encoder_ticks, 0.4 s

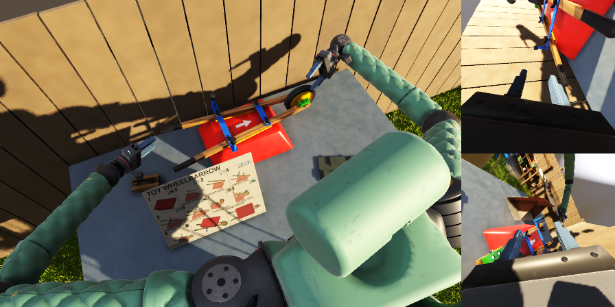R joints 42 47 -39 78 -42 103 18, 749 -336 298, -47 86 -18, 18 29 94, 64. L joints 70 73 -99 105 12 27 -46, 743 345 265, 49 -85 -21, 9 28 -96, 45. Torso joints 793. Base. Camera -5 213 1303, 49 -11 -87, -35 -93 -8
2523,2580,1600,2933,1565,3225,2250,64,2850,2884,920,3246,2184,2353,1519,45,793,0,0,2048

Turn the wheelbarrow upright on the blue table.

2472,2573,1708,2848,1621,3115,2100,64,2817,2859,902,3191,2180,2583,1571,45,793,0,0,2048
